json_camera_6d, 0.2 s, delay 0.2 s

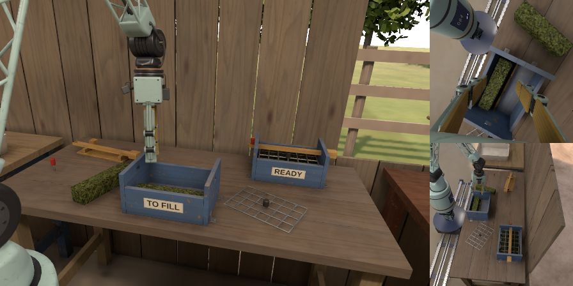R -206 29 950, -1 97 23, -12 -23 97, 82. Base. Camera 580, 4 -93 -37
{"arm": {"position": [-0.206, 0.029, 0.950], "rotation": [-0.993, 0.017, -0.118, -0.118, -0.225, 0.967], "gripper": 0.082}, "base": [0.000, 0.000, 0.000]}

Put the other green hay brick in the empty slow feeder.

{"arm": {"position": [-0.268, -0.004, 0.965], "rotation": [-0.912, 0.111, -0.394, -0.410, -0.254, 0.876], "gripper": 0.082}, "base": [0.000, 0.000, 0.000]}
